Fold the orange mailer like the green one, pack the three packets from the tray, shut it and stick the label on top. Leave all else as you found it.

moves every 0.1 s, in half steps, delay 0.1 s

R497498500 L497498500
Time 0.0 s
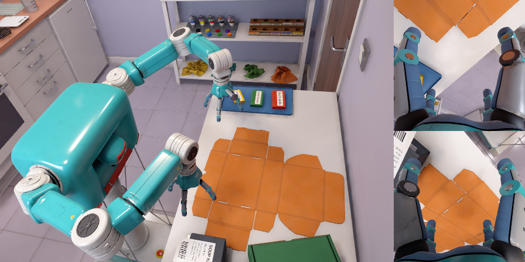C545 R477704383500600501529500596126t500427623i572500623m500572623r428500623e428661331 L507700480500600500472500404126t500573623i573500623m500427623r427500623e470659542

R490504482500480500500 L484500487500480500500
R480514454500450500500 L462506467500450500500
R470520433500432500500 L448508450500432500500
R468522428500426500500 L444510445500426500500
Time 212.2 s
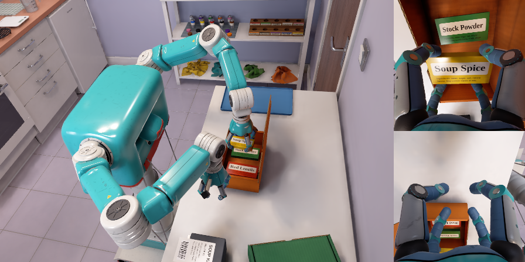C545 R495709388500600500451500587045t500471623i529500623m500529623r471500623e446656335 L521714438500600500590500544071t500546623i542500623m500461623r462500622e501646504

L495502450m502512498
L496500483m502512498
L498496501m503512498
Lm503512498
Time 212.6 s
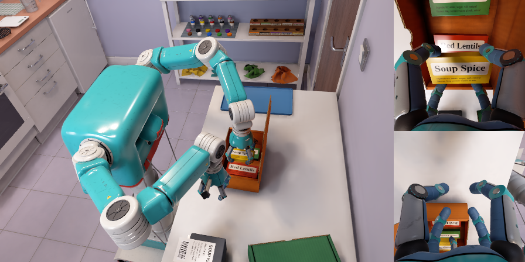C545 R495709388500600500451500587045t500471623i529500623m500529623r471500623e446656335 L521715429499600500587500549071t500546623i542500623m500461623r462500622e499649497

Lm503512498r509500499
Lm503512498
Lm503512498
Lm503512498
L498496501m503512497
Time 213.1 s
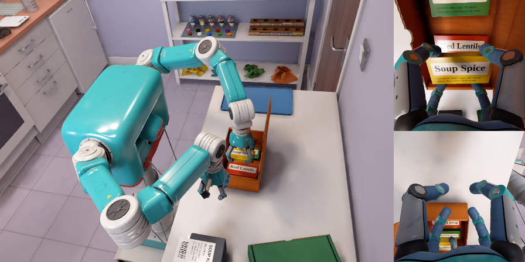C545 R495709388500600500451500587045t500471623i529500623m500529623r471500623e446656335 L521715429500600500587500549071t500546623i542500623m500461623r462500623e499649497

Lm503512497
Li485500497m503512497
Lm503512498
L500518500i486500498m503511498
L503554500500498500500m503512498
L506574501m503512498
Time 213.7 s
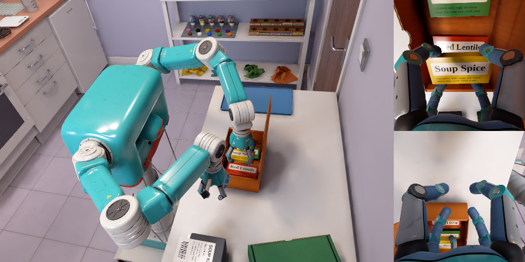C545 R495709388500600500451500587045t500471623i529500623m500529623r471500623e446656335 L521720429499600500587500549071t500546623i542500623m500461623r462500623e500652497

L503570500m503512498
L497550500m503512498
L496530501m503512498
L497516500m503512498
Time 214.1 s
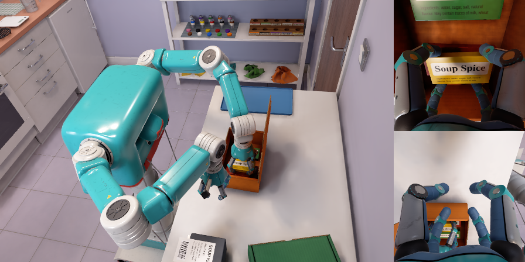C545 R495709388500600500451500587045t500471623i529500623m500529623r471500623e446656335 L522732429500600500587500549071t500546623i542500623m500461623r462500623e502658496

L498512501m503512498
L498508501t500498500i493500499m502506499r504500499
Lt500501500i499500500m500501500r500500501
L498500501t500502500i501500500m500499500r498500500
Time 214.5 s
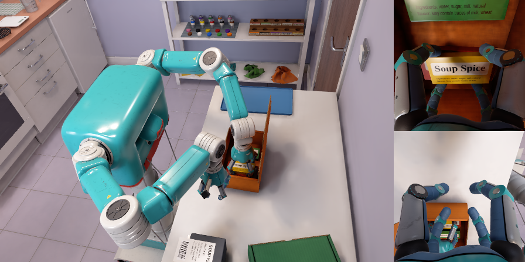C545 R495709388500600500451500587045t500471623i529500623m500529623r471500623e446656335 L522734429500600500587500550074t500547623i544500623m500460623r462500623e502659495

Lt500503500i503500500m500497500r497500500
Lt500504500i503500500m500496500r496500500
Lt500506500i506500500m500490500r488500500
Lt500505500i507500500m500489500r485500500
Lt500502500i504500500m500490500r484500500
Lt500498500m500497500r486500500
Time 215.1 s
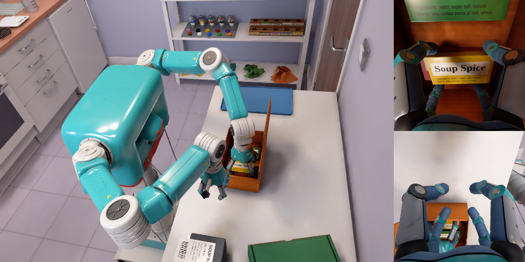C545 R495709388500600500451500587045t500471623i529500623m500529623r471500623e446656335 L522734429500600500587500549090t500553623i550500623m500450623r453500623e502659495

Lr496500500
Lm500502500r503500500
hold
hold
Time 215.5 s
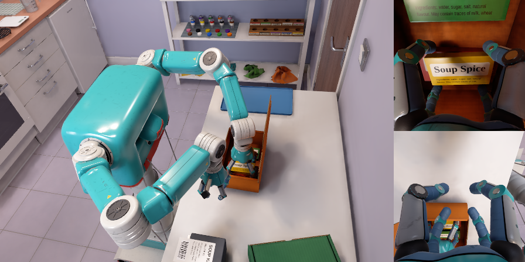C545 R495709388500600500451500587045t500471623i529500623m500529623r471500623e446656335 L522734429500600500587500549089t500551623i551500623m500448623r445500623e502659495

hold
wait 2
L498454501
L498412501
L497394505499500496500
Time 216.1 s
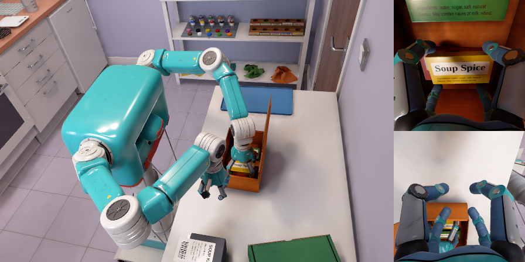C545 R495710388500600500451500587045t500471623i529500623m500529623r471500623e446656335 L522728429500600500587500549088t500551623i551500623m500449623r449500623e501654496

L495398512499500493500t500497500i497500500m500503500r503500500
L492400525497500487500t500494500i490500500m500511500r511500500
R498498504 L489404540495500481500t500499500i497500500m500504500r504500500
R500500518502500499500 L489406549492500478500t500498500i497500500m500502500r503500500e479416565
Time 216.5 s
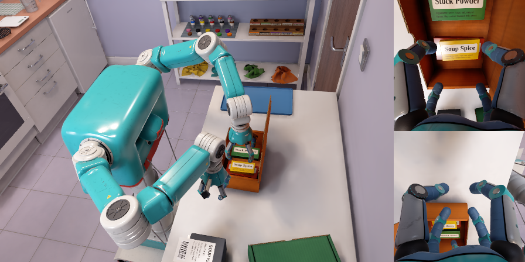C545 R495710388500600500451500587045t500471623i529500623m500529623r471500623e446656335 L521707433507600498587494549079t500547623i546500623m500454623r454500623e498639505

R501504538503500495500m500501500r499500500 L489410549493500480500t500498500i498500500m500502500r502500500
R505510559506500492500 L499418545496500483500m500502500
R506514576509500489500 L511424538497500487500t500496500i495500500m500505500r505500500
R505516581509500489500 L523430533499500493500t500495500
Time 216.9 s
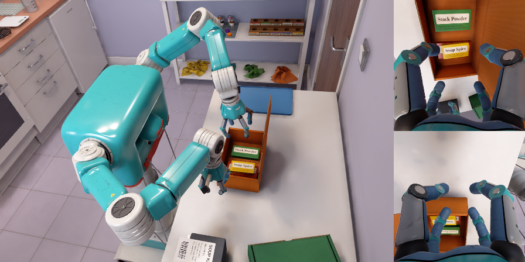C545 R496711398504600504451499587046t500471623i529500623m500529623r471500623e451658339 L520688443522597494585484550075t500545623i544500623m500456623r456500623e493626518

R505516581508500488500t500499500i501500500 L532434528500500497500t500495500i495500500m500505500r505500500
R507516580510500487500e535506533 L535438526t500495500i495500500m500504500r505500500
R508516582511500488500 L536440525t500495500i495500500m500505500r505500500
R507516583509500489500 L538440523t500495500i495500500m500505500r505500500
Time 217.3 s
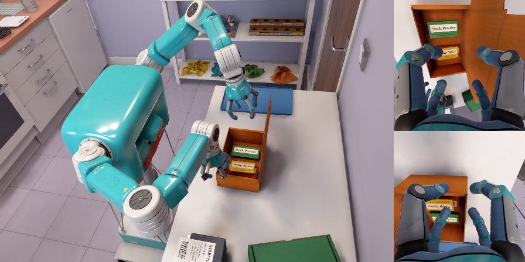C545 R498715415513599511451497587047t500470623i530500623m500530623r470500623e459660347 L527675449524597493585483550065t500540623i539500623m500461623r461500623e492624522

R504518577509500489500t500502500i498500500m500498500r502500500 L541442521t500497499i495500499m500505499r504500499
R503526547506500492500t500506498i490500497m500491497r509500497 L551454512t500488497i482500495m500517496r517500496
R500538516t500503500i496500500m500497500r503500500 L561466501t500495500i495500500m500505500r504500500
R500544500t500504499i494500498m500495498r506500498 L565480490r502500501
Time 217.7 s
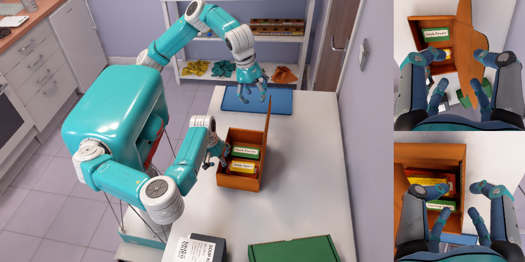C545 R499721429519597516451495587039t500473622i525500622m500526622r474500622e465664353 L538664453524597493585483550046t500531622i528500621m500471621r471500621e493625518

R499540498t500512496i483500493m500484494r516500494 L561490486t500497500i496500500m500504500r504500500
R497524500t500501500i497500499m500498500r502500500 L536496490t500500501i502500501m500498501r498500501
Rt500509497i486500495m500487495r513500495
Rt500494503i510500504m500509504r491500504 Li504500501
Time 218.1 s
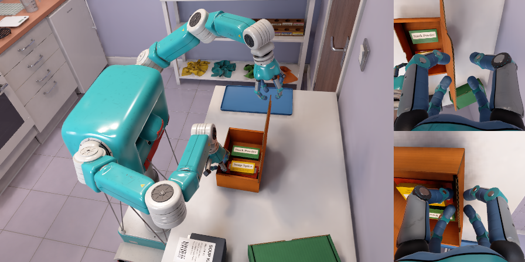C545 R500728428519597516451495587025t500479621i516500619m500518620r483500620e465668352 L548662451523597493585483550043t500529623i527500622m500473622r472500622e494629510

Rt500499502i503500503m500503503r497500503 L498496501
Rt500499503i503500504m500503504r497500504
Ri499500502
Rt500504501i497500501m500496501r504500501
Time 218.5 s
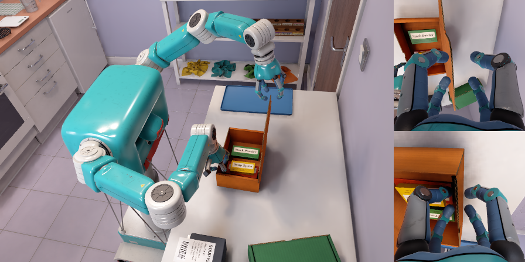C545 R499728429519597516451495587028t500479623i519500623m500520623r480500623e465668352 L548662451524597493585483550047t500530624i530500623m500470623r469500623e494629510

Rt500505500i495500500m500495500r505500500
Rt500506500i495500500m500495500r505500500
Rt500506500i495500500m500494500r506500500
Rt500506500i495500500m500495500r505500500
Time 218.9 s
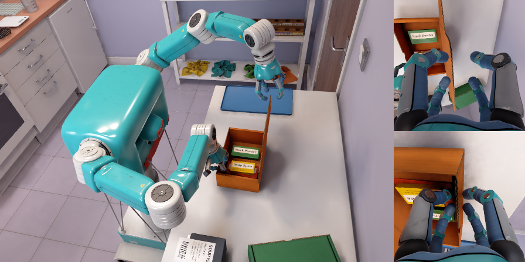C545 R499728429519597516451495587019t500484623i515500623m500516623r484500623e465668352 L548662451524597493585483550047t500530624i530500623m500470623r469500623e494629510

Rt500506500i495500500m500495500r506500500
Rt500506500i494500500m500494500r506500500
Rt500506500i498500500m500494500r506500500
Rt500502499i497500499m500498499r503500499
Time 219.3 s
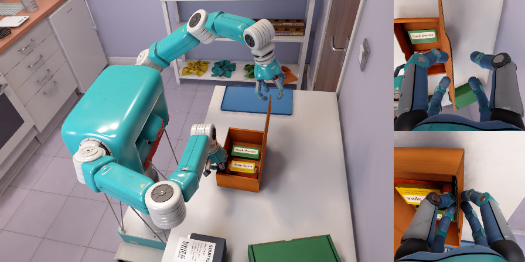C545 R499728429519597516451495587007t500491624i511500624m500511624r490500624e465668352 L548662451524597493585483550047t500530624i530500623m500470623r469500623e494629510

Rt500510493i483500490m500484490r516500490
Rt500519485i471500478m500472478r528500478
Rt500525480i465500468m500465469r534500468
Ri466500469m500467470r533500469
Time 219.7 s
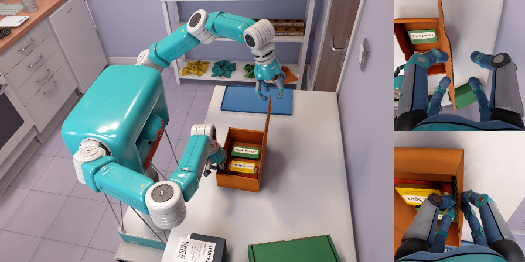C545 R499728429519597516451495587002t500493622i509500623m500509623r493500623e465668352 L548662451524597493585483550047t500530624i530500623m500470623r469500623e494629510

Rt500519487i472500478m500473479r527500479
Rt500517489i474500481m500475481r524500482
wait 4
R500494500
hold
hold
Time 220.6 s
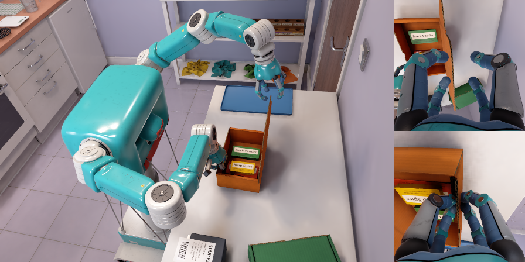C545 R499728429518597516451495587002t500493622i508500623m500508623r493500623e465668352 L548662451524597493585483550047t500530624i530500623m500470623r469500623e494629510

hold
R498504501 L497526500t500496499i496500499m500504499r503500499
R498510501 L497554503t500489497i486500496m500513496r513500496
R498510501 L498562504499500498500t500495500i495500500m500505500r504500500
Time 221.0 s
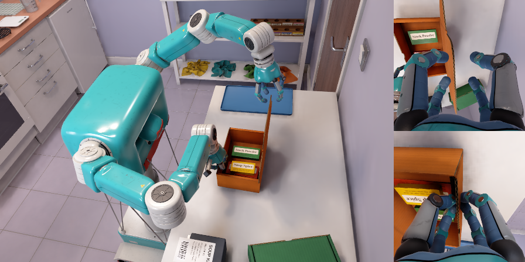C545 R500729429519597517451495587002t500493623i508500623m500508623r493500623e465668353 L548668451524597494585482550039t500527623i526500622m500474622r473500622e496630513

Rt500519486i472500477m500472478r527500478 L498556501t500496500i497500501m500503501r502500501
Rt500521484i469500474m500470474r530500474 L498550501t500499501i500500502m500500502r500500502
Rt500523482i467500470m500467471r533500471 L498546501t500496500i497500501m500503501r502500501
L498540501499500496500i496500500m500504500r504500500
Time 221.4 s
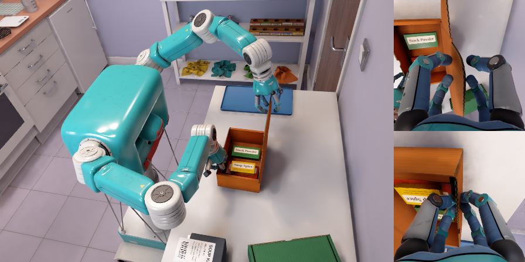C545 R500729429519597517451495587002t500493622i508500623m500508623r493500623e465668352 L548680451525597493585482550031t500522623i523500623m500477623r476500623e498633517

Rr532500471 L497534503497500487500t500497500m500504500r504500500
L497520503492500468500i496500499m500504499r503500499
L494508502486500452500t500492496i487500494m500513494r513500495e476458540
L493504504484500446500t500498499i495500498m500505498r504500498
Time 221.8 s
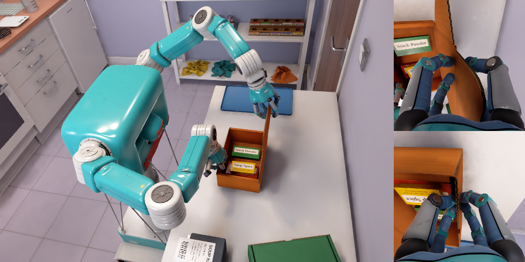C545 R500729429519597517451495587002t500493622i508500623m500508623r493500622e465668352 L548685451545588488579467552023t500518622i519500623m500481623r481500622e496629524

L494504502485500445500t500492496i486500493m500514493r513500494
L497506503485500445500t500487493i478500487m500522487r519500489
L500506503485500445500t500491495i483500491m500517491r513500493
L500506503485502448500t500494497i489500495m500512494r511500495e506506495
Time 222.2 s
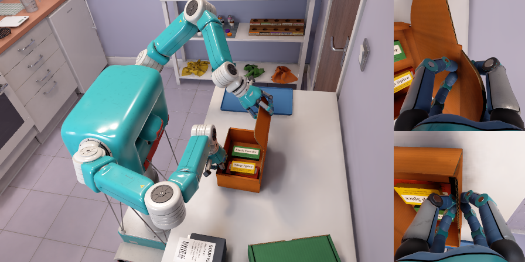C545 R499729429519597517451495587002t500493622i508500623m500508623r493500622e465668352 L547685451576562480560444557009t500513620i509500617m500490618r487500619e491622526

L501506502486502449500t500492496i494500498m500508497r513500493e528534500
L503506500486500452500t500491495r515500491e543554501
L504506499486500455500t500490494m499507498r517501490e547566497
L503506497487500456500t500489493i494501498m499508497r518501488e547572497
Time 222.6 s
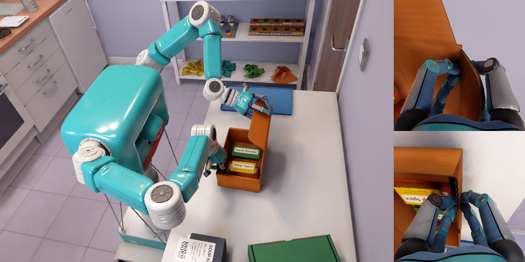C545 R499729429519597517451495587002t500493622i508500623m500508623r493500622e465668352 L547686451592530474539432562007t500513620i507500617m500492617r487500620e498631526

L502504499488500461500t500488492i494501497m499508497r518501487e540572492
L503504500492500475500t500486492i491501497m498509497r521501486
Lt500486491i491502497m498510496r521502485
L503502500500498497500t500485491i490502496m498511496r522502484
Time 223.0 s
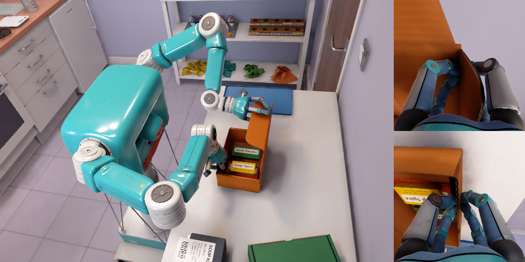C545 R500729429519597517451495587002t500493622i508500623m500508623r493500622e465668352 L547686451596511473527430566005t500512620i507500617m500493617r488500620e503640526

Lt499484489i489502494m498512494r523502482
Li488502494m497513494r524502481
Li488503494m497513494r524502481
L504500502503498503500t499488492i492502496m498509496r518502487e504508505
L502494514507498520500t500496498i497501499m499503499r507501497e504504539
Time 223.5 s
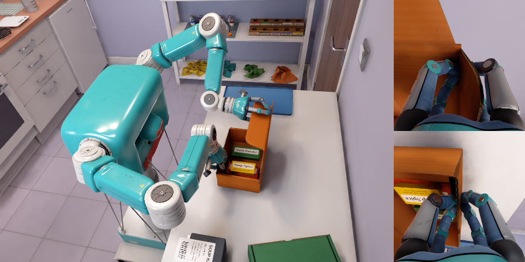C545 R500729429519597517451495587002t500493622i508500623m500508623r493500622e465668352 L547686451596511473527430566005t500511620i507500617m500493617r489500620e503640526

L500490531513498541500t500501500i501500500m500499500r499500500e494488565
L502486546515498550500t500502500i502500500m500498500r498500500
L504482551517500551500t500500499i501500500m500500499r501500499
L515482555516500554500t500501500i501500500m500499500r501500499
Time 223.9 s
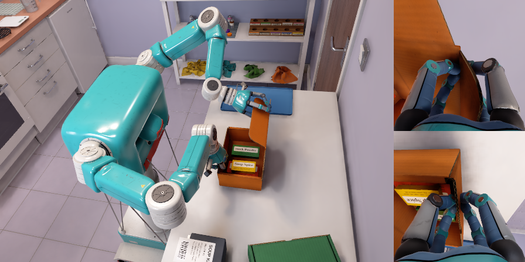C545 R500729429519597517450494586002t500493622i508500622m500508623r493500622e465668353 L546685457588541475547436560008t500513621i508500617m500491618r486500621e500636540

Rt500518488i474500480m501473479r526500480 L524482560518500556500t500503500i503500500m500497500r498500499
Rt500506497i490500495m500490495r510500495 L527484558520504551500t500510502i513500503m500488503r489500501
Rt500499500i501500500m500501500r499500500 L526486546520512546500t500507502i511500504m500489504r492500502
Rt500498500i502500500m500502500r498500500 L517494530523530533500t500509502i514500504m500486504r490500502
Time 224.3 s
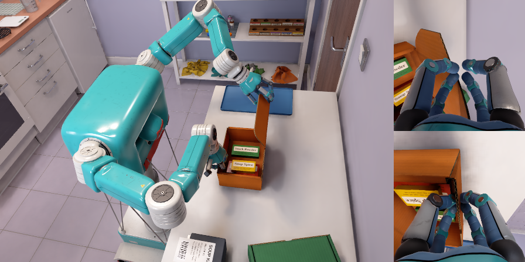C545 R500729429519597517450495586003t500492623i508500623m500509623r492500623e465668353 L551683470564575481571452551019t500519621i514500619m500486619r482500621e497634549

R495502497t500500499i500500499m500500499r501500500 L510498518522544523500t500506501i509500503m500490503
R495468497t500499500i501500500m500501500r500500499 L506498510520552517500t500506501i507500502m500493502r495500501
R496432493t500497500i504500500m500503500r497500499e490456498 L506498508520556515500i505500502m500495502r496500501
R498418476503500500500t500486500i514500500m500514500r485500499 L505500509516558513500i503500501m500497501
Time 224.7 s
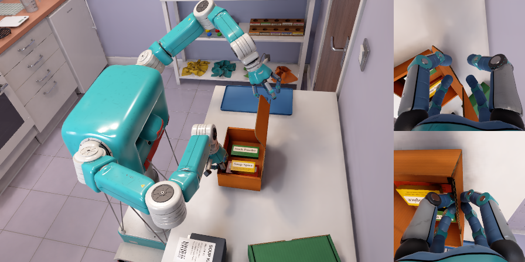C545 R500727429519597516451495587007t500490623i510500623m500511623r491500623e465667353 L553683473545587477589460523037t500526623i524500622m500475622r475500622e498637551

R497424453504500502500t500477499i523500499m500522499r477500498 L505500509512558511500t500501500
R495438429507500502500t500482499i522500499m500517500r480500499 L506500508509560511500t500501500i501500500
R499444415510500502500t500492500i511500500m500509500r489500500 L508500509506560510500t500501500i501500500m500499500r499500500
R506446414511498504500i502500501r497500502 L508500509503560510500i501500500
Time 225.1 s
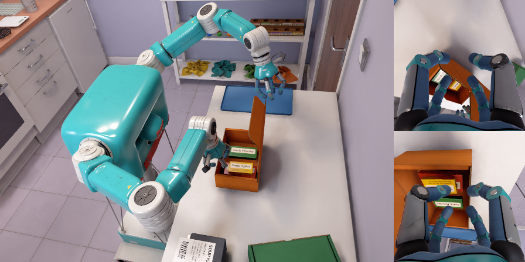C545 R500710417518596520451491587045t500470622i530500622m500528622r471500622e453659341 L554684475522593470592470474042t500528623i527500623m500472623r472500623e502643551

R517442421513498503500r501500502 L506500508501560507500t500501500i501500500m500499500r499500500
R533440431515498506500 L508502509497560505500i501500500
R545436436516498507500 L508502509492560506500i501500500m500499500r499500500
R558438444516498507500i499500500e505492506 L508500509490558506500
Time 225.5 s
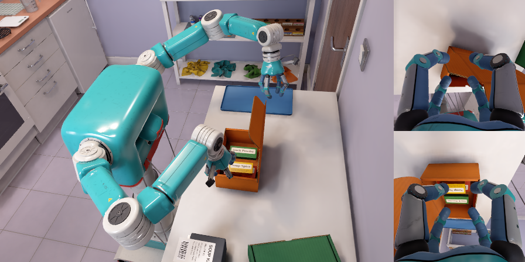C545 R504699402515594529450482585045t500470623i530500623m500529623r470500623e446659335 L556684477504593465576474440043t500529623i528500623m500472623r472500623e505648548

R564444452515498506500 L505500509488552505500
R573456463511498504500 L501498504494534502500
R578472471507498502500
R567486483
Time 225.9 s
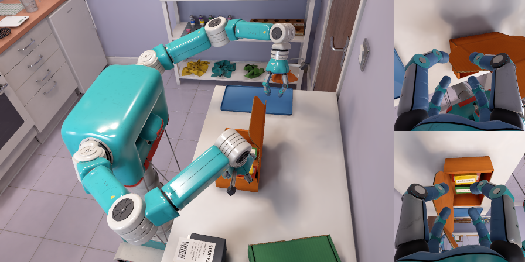C545 R518688391510591540450470581045t500471623i529500623m500529623r471500624e451658339 L557685478487591460552472419044t500529623i529500623m500471623r471500623e508653543

R546494493502502499500
R522496498
hold
L498498501
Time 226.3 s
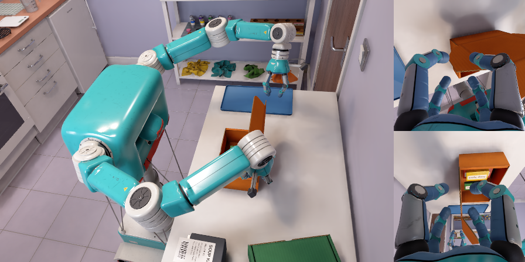C545 R529686389510590541450469581045t500471623i529500623m500529623r471500624e458658346 L557685478487591460551472419044t500529623i529500623m500471623r471500623e508653543

hold
hold
hold
R497500500
hold
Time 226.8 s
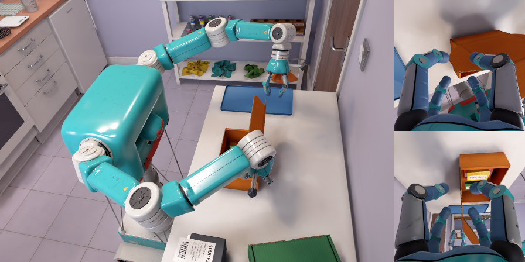C545 R529686389510591541450469581045t500471623i529500623m500529623r471500624e458658345 L557685478487591460551472419044t500529623i529500623m500471623r471500623e508653543

hold
hold
R497504505498492494500t500501500i497500499m500498500r504500499 L471502509498492494500
R493512511497486490500t500507498i490500497m500491498r512500496 L448508515497486490500t500497500i497500500m500503500r503500500e475488586
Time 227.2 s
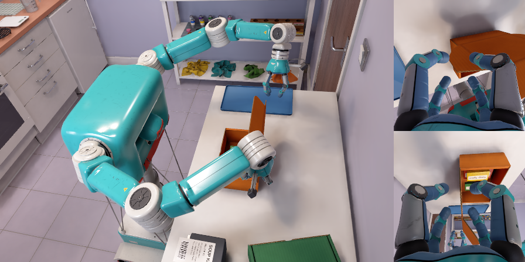C545 R529687389511591541450469581045t500471623i529500623m500529623r471500624e458658345 L556685478488591460551472419044t500529623i529500623m500471623r471500623e508653543

R493522516498488491500t500502500i497500500m500498500r505500499e496508493 L450520508496488493500t500493498i490500497m500511497r510500497
R498530517t500509497i487500496m500487496r514500495 L470534492497494497500t500497500i497500500m500504500r503500500
R506534513t500500502i501500502m500500502r498500502 L489538483500498500500t500495499i493500498m500507498r507500498
R506534516t500502499i496500499m500496499r503500499 L496534485t500489496i485500494m500515493r515500494
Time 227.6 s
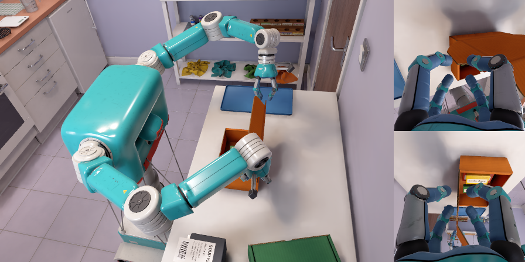C545 R529694392512590541443473577029t500478621i520500621m500520621r482500620e457661344 L548692478495591458556467424033t500524622i523500622m500477623r476500622e504653556

R502524514t500509497i487500495m500486495r513500495 L494524490t500500501i499500500m500501500r501500500
R499518511t500503501i499500501m500498501r500500502 L494518490t500494498i491500497m500509497r509500497
R501518510m500501502 L498518491t500502503i505500504m500495504r495500504
R502518509t500497502i503500502m500503502r497500502 L498518491t500497499i497500500m500503500r503500500
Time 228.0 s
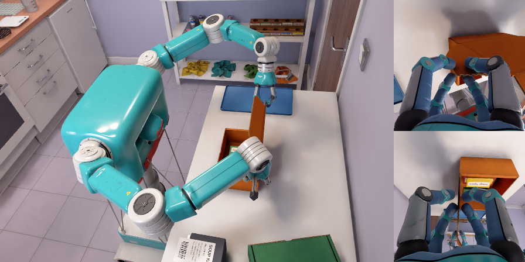C545 R530699395512590541443473577023t500481622i517500621m500516622r484500622e458664345 L548697476495591458556468424019t500518621i515500620m500485620r485500620e505655555

R499508506t500509496i487500494m500487494r514500493 Lt500490496i487500494m500513494r513500494
Rt500503500i499500501m500499501r502500500 L496500498t500480488i472500482m500527482r527500482
Rt500503501i499500502m500499502r500500502 Lt500502502i503500503m500497503r497500503
Rt500500503i507500504r492500504 Lt500507504i505500503m500494504r493500504
